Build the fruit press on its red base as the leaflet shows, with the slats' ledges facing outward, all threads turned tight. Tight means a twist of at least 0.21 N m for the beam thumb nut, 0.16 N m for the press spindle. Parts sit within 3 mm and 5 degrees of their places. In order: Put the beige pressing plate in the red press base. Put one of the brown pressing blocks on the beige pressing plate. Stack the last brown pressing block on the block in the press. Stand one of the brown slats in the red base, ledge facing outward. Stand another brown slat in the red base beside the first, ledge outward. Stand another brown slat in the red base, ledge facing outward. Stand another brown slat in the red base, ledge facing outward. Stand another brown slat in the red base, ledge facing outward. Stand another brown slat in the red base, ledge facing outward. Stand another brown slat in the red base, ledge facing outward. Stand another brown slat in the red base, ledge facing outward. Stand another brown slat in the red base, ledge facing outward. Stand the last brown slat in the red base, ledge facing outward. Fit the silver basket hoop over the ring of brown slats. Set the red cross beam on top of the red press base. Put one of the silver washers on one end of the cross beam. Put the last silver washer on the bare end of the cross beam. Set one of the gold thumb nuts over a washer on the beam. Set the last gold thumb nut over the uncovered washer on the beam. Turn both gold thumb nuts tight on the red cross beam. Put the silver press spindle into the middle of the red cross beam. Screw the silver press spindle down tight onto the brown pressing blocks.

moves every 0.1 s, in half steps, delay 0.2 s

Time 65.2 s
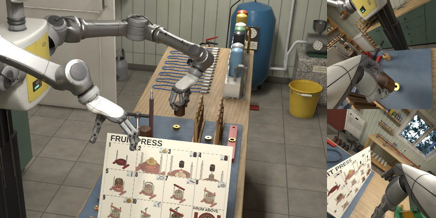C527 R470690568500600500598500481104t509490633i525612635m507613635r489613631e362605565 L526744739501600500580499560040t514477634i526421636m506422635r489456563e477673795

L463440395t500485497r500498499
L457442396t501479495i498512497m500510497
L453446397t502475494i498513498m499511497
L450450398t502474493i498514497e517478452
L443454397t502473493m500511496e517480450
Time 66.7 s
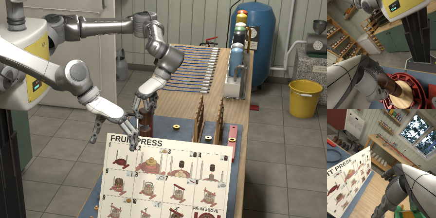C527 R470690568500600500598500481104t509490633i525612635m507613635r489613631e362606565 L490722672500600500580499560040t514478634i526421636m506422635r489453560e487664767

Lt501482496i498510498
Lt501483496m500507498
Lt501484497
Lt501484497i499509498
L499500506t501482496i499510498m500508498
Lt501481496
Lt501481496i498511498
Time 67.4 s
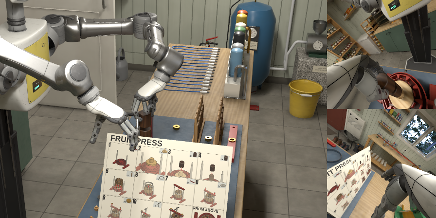C527 R470690568500600500598500481104t509490633i525612635m507613635r489613631e362606565 L490722672500600500580500560040t514478634i526421636m506422635r489453560e487664767

Lt501481496
Lt501481496m500508497
Lt501481496
L498500502t501481496
L500504500498500498500t501480496
L498510500t501479496m500509498
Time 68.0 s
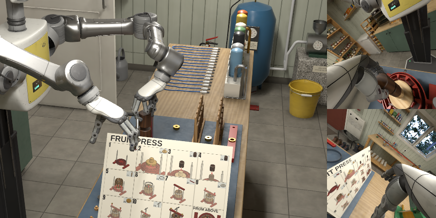C527 R470690568500600500598500481104t509490633i525612635m507613635r489613631e362606565 L490722672500600500580500560040t514478634i526421636m506422635r489453560e487664767

L498512502t501479495
L498508502t501479495
L498504502t501481495
Lt500482496m500508498
Lt500482496i499511498
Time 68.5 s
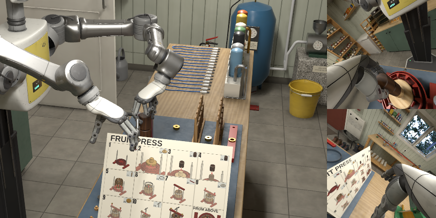C527 R470690568500600500598500481104t509490633i525612635m507613635r489613631e362606565 L491725672501600499580500560040t514478634i526421636m506422635r489453560e487666767

Lt501481496m500508497
Lt501480496m500509497
Lt500485497i499509498m500507498
Lt500495500i499503500m500502500
Lt500501500i500499500m500499500
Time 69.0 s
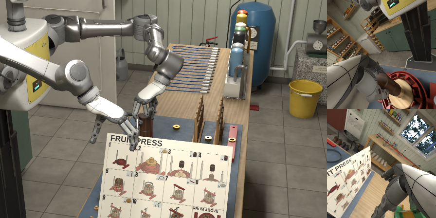C527 R470690568500600500598500481104t509490633i525612635m507613635r489613631e362606565 L490725672501600499580500560040t514478634i526421636m506422635r489453560e487666767

hold
Li500499500m500499500
Lt500500499i500499500m500499500
Lt500502500i500497500m500497500
Lt499506500i499493500m500493500r500501503
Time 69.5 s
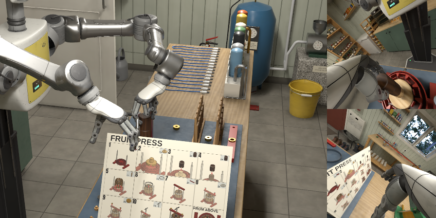C527 R470690568500600500598500481104t509490633i525612635m507613635r489613631e362606565 L491725672501600499580500560044t514480634i526419636m506420636r489453560e487666767

Lr500501506
Lt499503500i500497500
Lr500501506
Lr500502505
L498496502r500502504
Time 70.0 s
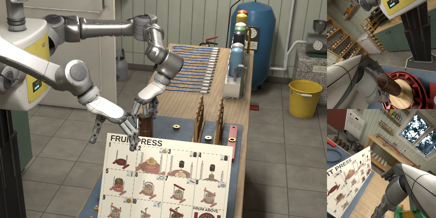C527 R470690568500600500598500481104t509490633i525612635m507613635r489613631e362606565 L491725672501600499580500560056t513485634i526413636m506413636r489455567e487666767

L498476502500498500500
L502454508500490500500r500500501
L526444528502466500500
L552450547504440497500e481454569
L569468560504422497500e476454576
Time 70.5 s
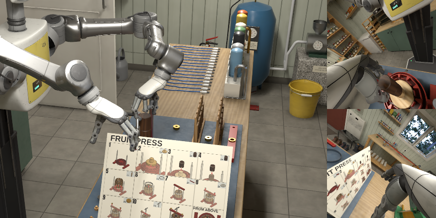C527 R470690567500600500598500481104t509490633i525612635m507613635r489613631e362606565 L493718674501600500573499569056t513485634i526413636m506413636r489456571e486661771

L575486561504412497500e473462572
L574504557506410499500e475468558
L573510551506410499500
L571516549506410499500
L568518548506410499500
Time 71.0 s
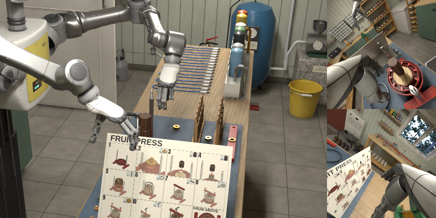C527 R470690568500600500598500481104t509490633i525612635m507613635r489613631e362606565 L512715688500600506504494600056t513485634i526413636m506413636r489456571e479651789

L566524548506410501500
L566530548506410501500
L569538550506410501500
L568546548505412503500
L566558546505414503500e517536474
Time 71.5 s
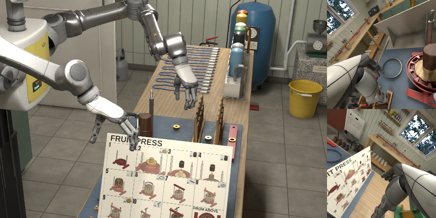C527 R470690568500600500598500481104t509490633i525612635m507613635r489613631e362606565 L530722701491599508430488570056t513485634i526413636m506413636r489456571e477651793

L559570543505422503500e519540470
L539572531502446502500
L516570517502468500500
L502556508502486500500
L498540502
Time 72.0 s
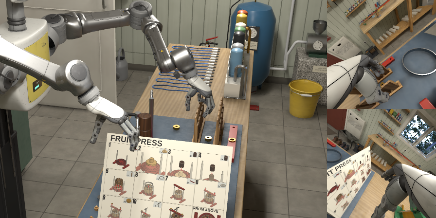C527 R470690568500600500598500481104t509490633i525612635m507613635r489613631e362605565 L543739709483599503404483520056t513485634i526413636m506413636r489456571e480661788

L498522500
L498506500500500498500
hold
hold
Lt501492500i499506500m500508500
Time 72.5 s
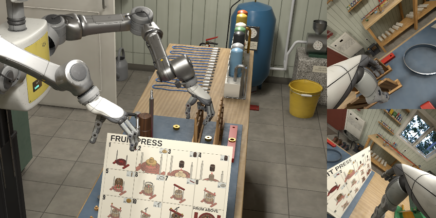C527 R470690568500600500598500481104t509490633i525612635m507613635r489613631e362605565 L543744709484599503403484519056t513485634i526413636m506413636r489456571e481665787

Lt504478500i501509501m501509502
Lt504476500i501516498m500515497
Lt504477498i500517497m500516495
Lt503481497i498517496m499516494
Li498513497m499513496
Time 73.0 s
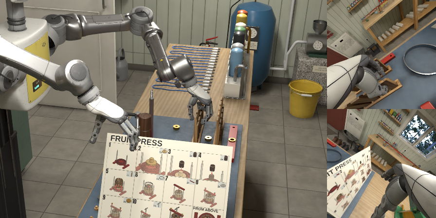C527 R470690568500600500598500481104t509490633i525612635m507613635r489613631e362605565 L543744709484599503403484519017t517462634i527429635m507429634r489456571e481665787

Lt502489497i498513496m499512496
Lt503483494i498514495m500512495
Lt505475490
Lt506469486
Lt507468486
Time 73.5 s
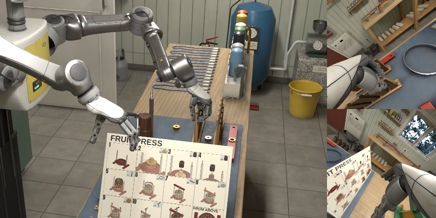C527 R470690568500600500598500481104t509490633i525612635m507613635r489613631e362605565 L543744709484599503403484519005t517458634i526438633m507438632r489456571e481665787

Lm499510495
L498496502
L498478502
L494456499500498500500
L479438488500490500500e501462494
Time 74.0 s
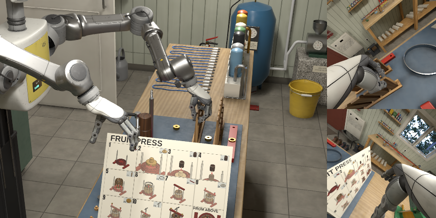C527 R470690568500600500598500481104t509490633i525612635m507613635r489613631e362605565 L543743709484599503403484519004t517456634i526436634m506436632r489456571e481664787

L460430471500480500500e503458485
L438434453500468502500e508460470
L421444442501460504500
L414448435501456504500
L414452435501454504500
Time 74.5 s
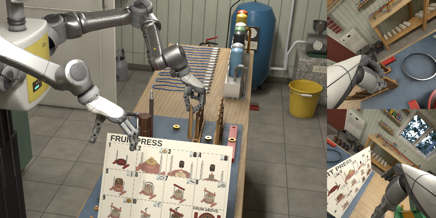C527 R470690568500600500598500481104t509490633i525612635m507613635r489613631e362605565 L531727700483599499401483497004t517456634i526436634m506436632r489456571e482654783

L418460436501458504500
L423470442501462504500e514478426
L435488449500470502500e512488435
L448504461500480502500e510502445
L467516478500488502500e507512464
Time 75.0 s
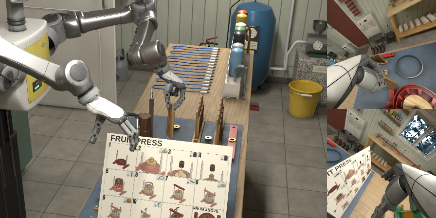C527 R470690568500600500598500481104t509490633i525612635m507613635r489613631e362605565 L512719684483598492409481463004t517456634i526436634m506436632r489456571e485649767

L484520491498494502500e504514481
L494514499
hold
L496498503500500500500
hold
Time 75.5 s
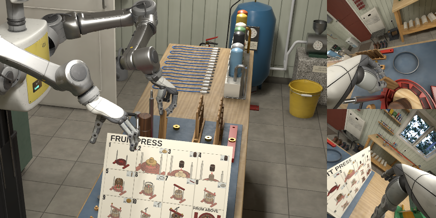C527 R470690568500600500598500481104t509490633i525612635m507613635r489613631e362606565 L507722681482598491411480458004t517456634i526436634m506436632r489456571e486651763

hold
L496500499502500498500
L491502498503502493500
L487502496504502491500
L485502497505502493500
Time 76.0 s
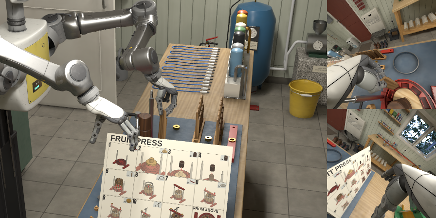C527 R470690568500600500598500481104t509490633i525612635m507613635r489613631e362606565 L507723680484598492411482458004t517456634i526436634m506436632r489456571e486651761

L489502498503502493500
L494504499501500496500
L496508503
L498508502
L498510502
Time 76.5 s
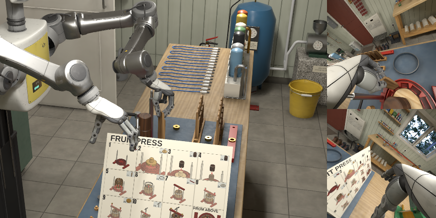C527 R470690568500600500598500481104t509490633i525612635m507613635r489613631e362606565 L505724679489599495410488458004t517456634i526436634m506436632r489456571e487651759

L496510503
L496510503
L496510503
L496510503
L498510502
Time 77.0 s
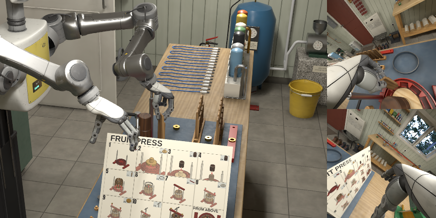C527 R470690568500600500598500481104t509490633i525612635m507613635r489613631e362606565 L505727679489599495410488458004t517456634i526436634m506436632r489456571e487653758

L498510502
L498510502
L498508502
L498508502
L496508503
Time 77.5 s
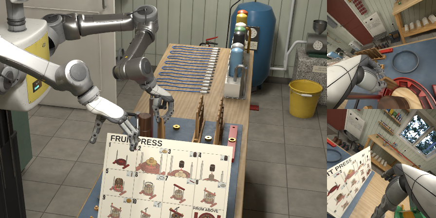C527 R470690568500600500598500481104t509490633i525612635m507613635r489613631e362606565 L505731679489599495410488458004t517456634i526436634m506436632r489456571e487656758

L497506505
hold
L498500502
hold
Lt501494497i500493499m500492499
Lt498514499i500492499
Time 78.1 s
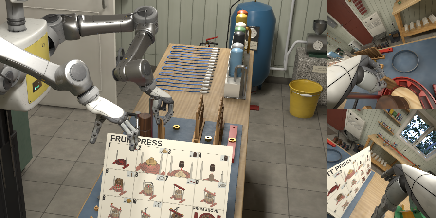C527 R470690568500600500598500481104t509490633i525612635m507613635r489613631e362606565 L505732679489599495410488458004t517456634i526436634m506436632r489456571e487656758

Lt498512498i499492499m499492498
Lt498514498i499493499m499493499
Lt498510500i499500501m500500502
Lt499504502i499506501m501505502
Lt500501502m501508502
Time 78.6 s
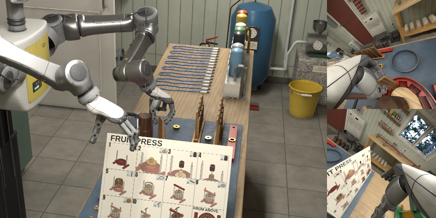C527 R470690568500600500598500481104t509490633i525612635m507613635r489613631e362606565 L505732679489599495410488458028t516469632i525425633m506425631r489456571e487657758

Li500504501m500504502
Lt500498501
hold
Li500500501m500500501
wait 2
L498476502
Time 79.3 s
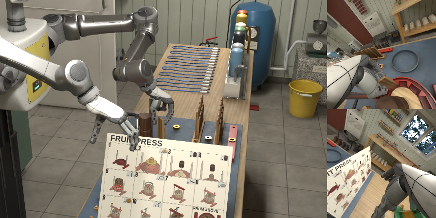C527 R470690568500600500598500481104t509490633i525612635m507613635r489613631e362606565 L505732679489599495410488458022t515469635i525431635m506431635r489456571e487657758

L501452506500502500500
L519440525500510500500e492460532
L542446547500520502500e487460560
L565472571498532502500
L578500587498540502500
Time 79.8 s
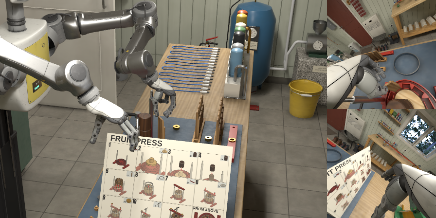C527 R470690567500600500598500481104t509490633i525612635m507613635r489613631e362605565 L509722683488599496407487465022t515469635i525431635m506431635r489456571e486649765

L583520594498544502500
L583528592498546502500
L581534590500546502500e474516574
L578536589500542500500
L575540583498528500500
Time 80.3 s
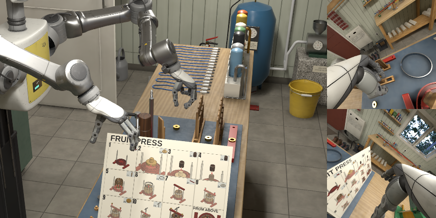C527 R470690568500600500598500481104t509490633i525612635m507613635r489613631e362606565 L530726706484599501401484503022t515469635i525431635m506431635r489456571e479652788

L566548575498516500500
L544556550
L521560526
L506554509
L498538502e505520493
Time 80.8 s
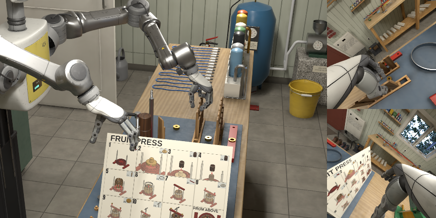C527 R470690568500600500598500481104t509490633i525612635m507613635r489613631e362605565 L545739722483599503403483518022t515469635i525431635m506431635r489456571e477660795

L496518499
hold
hold
hold
Lt501492500i500507500m500507500
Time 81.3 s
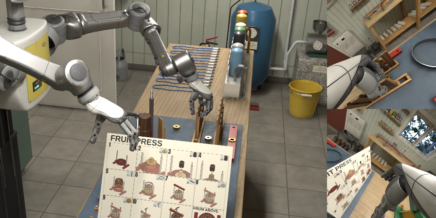C527 R470690568500600500598500481104t509490633i525612635m507613635r489613631e362605565 L545744722484599503403484518022t515469635i525431635m506431635r489456571e477662794

Lt504480497i498516494m500515493
Li498516494m500516492
Lt503485496i498516493m499515491
L498498502t505475491i498515492m499514491
Lt506469488i497515492m499514491
Li496515492m499514490
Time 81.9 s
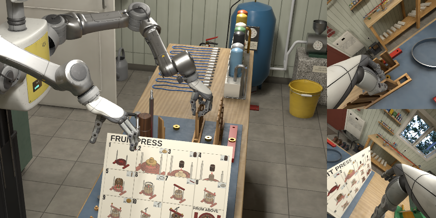C527 R470690568500600500598500481104t509490633i525612635m507613635r489613631e362605565 L545744722484599503403483518005t516463635i525443632m507442631r489456571e477662794

hold
Lm501513492
hold
hold
L498476500
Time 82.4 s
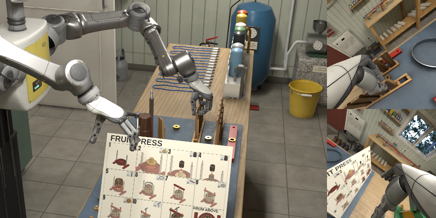C527 R470690568500600500598500481104t509490633i525612635m507613635r489613631e362605565 L545744722484599503403483518004t516464636i520444631m507443630r489456571e477662794

L495450497
L477432476
L458428451
L446434423500500502500e515462460
L443446405
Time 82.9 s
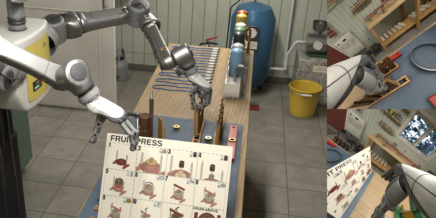C527 R470690568500600500598500481104t509490633i525612635m507613635r489613631e362605565 L541732717484599503403484518004t516464636i520445631m507443630r489456571e477656794

L444454393
L448460388501500504500
L449466386e527482409
L448470390e523482408
L442476399500500502500e518488413
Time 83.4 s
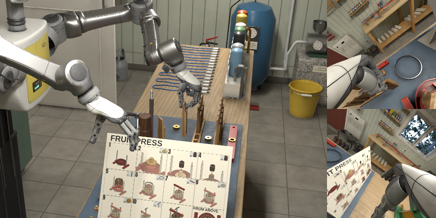C527 R470690568500600500598500481104t509490633i525612635m507613635r489613631e362606565 L527721689482598503403482517004t516464636i520445631m507443630r489456571e483650777

L435482415e512492426
L432496444498500502500e507498452
L437512471e505508473
L458522492e504512487
L480526500e504518489
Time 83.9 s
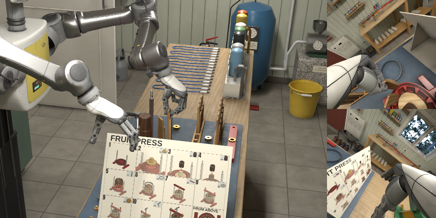C527 R470690567500600500598500481104t509490633i525612635m507613635r489613631e362605565 L511719669481598503403481517004t516464636i520445631m507443630r489456571e486648761

L494516501
L496506503500500502500
hold
hold
hold
